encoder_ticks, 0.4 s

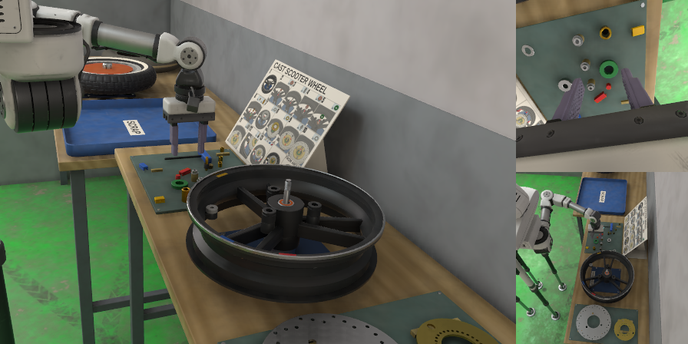R joints -102 100 93 124 83 83 65, 547 255 113, 0 0 -100, -100 -5 0, 54. Torso joints 649. Base. Camera 249 -801 541, 38 83 -40, 92 -38 8
892,3181,3101,3460,2996,2990,2791,54,649,0,0,2048

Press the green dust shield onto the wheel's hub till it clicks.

870,3140,3182,3436,3075,2946,2816,54,649,0,0,2048
